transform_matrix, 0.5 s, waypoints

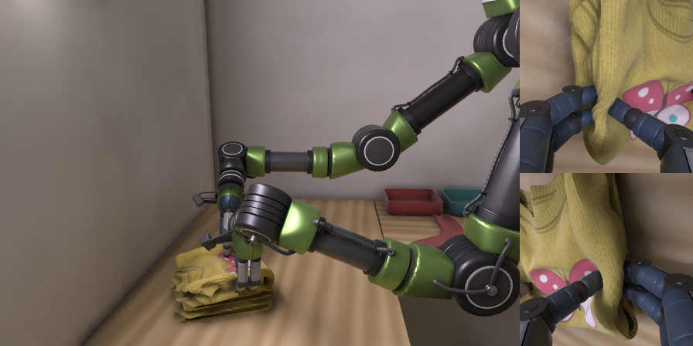R 661 103 66, -5 42 -91, 35 -84 -41, 3, tips 0 -9 141, 12 11 144, -12 11 144. L 584 217 65, 24 -30 -92, 49 -78 39, 2, tips 0 8 141, 12 -10 144, -12 -10 144. Base. Camera 283 991 467, 31 -92 -23, -95 -31 -3
right matrix: 0.935 0.351 -0.049 0.661 0.338 -0.842 0.420 0.103 0.106 -0.409 -0.906 0.066; gripper: 0.003; thumb: 0.000 -0.009 0.141; index: 0.012 0.011 0.144; middle: -0.012 0.011 0.144
left matrix: 0.835 0.495 0.240 0.584 0.549 -0.779 -0.304 0.217 0.037 0.386 -0.922 0.065; gripper: 0.002; thumb: 0.000 0.008 0.141; index: 0.012 -0.010 0.144; middle: -0.012 -0.010 0.144
base: 0.000 0.000 0.000

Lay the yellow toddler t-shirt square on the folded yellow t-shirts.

right matrix: 0.939 0.335 -0.081 0.659 0.329 -0.799 0.504 0.105 0.104 -0.500 -0.860 0.065; gripper: 0.007; thumb: 0.000 -0.012 0.144; index: 0.012 0.012 0.146; middle: -0.012 0.012 0.146
left matrix: 0.834 0.478 0.275 0.586 0.551 -0.749 -0.368 0.214 0.030 0.459 -0.888 0.064; gripper: 0.009; thumb: 0.000 0.013 0.144; index: 0.012 -0.012 0.146; middle: -0.012 -0.013 0.145
